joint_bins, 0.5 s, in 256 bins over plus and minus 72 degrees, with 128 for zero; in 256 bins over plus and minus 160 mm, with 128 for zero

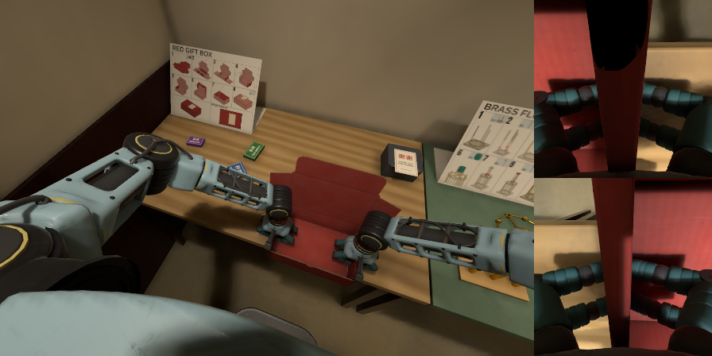R joints 74 30 -124 92 69 -53 -15, 395 -151 766, 0 -5 -100, 0 100 -5, 4, tips 19 -10 106, 19 10 105, -19 11 106, -19 -10 105. L joints 62 25 -110 86 63 -59 -18, 395 91 756, 0 0 -100, 1 100 0, 4, tips 19 10 107, 19 -10 106, -19 -10 106, -19 10 106. Torso joints 783. Base. Head 20 54. Camera 119 23 1473, 55 20 -81, 34 -94 0

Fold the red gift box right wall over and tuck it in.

124 125 128 122 128 130 126 9 128 126 129 128 131 129 128 129 127 128 126 129 128 128 128 128 128 128 128 0 128 128 128 128 128 128 128 128 128 128 128 128 128 128 128 128 128 128
